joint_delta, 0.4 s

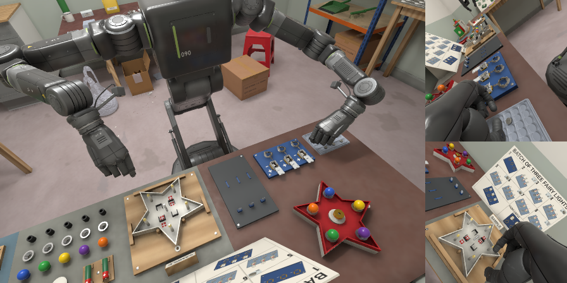R joints 78 88 -78 126 75 -54 23, 397 -328 952, 0 0 -100, 94 34 0, 17, tips 15 24 124, 15 69 125, 7 43 74, -10 40 66, -21 39 60. L joints 40 55 -40 79 104 -77 -78, 447 313 803, -1 -10 -100, -9 99 -10, 4, tips 17 -33 106, 18 -61 108, 7 -44 74, -10 -41 66, -21 -39 60. Torso joints 280. Base. Camera 817 -205 1420, -65 20 -74, 37 93 -8

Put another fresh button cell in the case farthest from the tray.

Rt500500500i500500500m500500500r500500500l500500500 L505487494469496474439499t500500500i500500500m500501499r500500499l500500500 B500500500
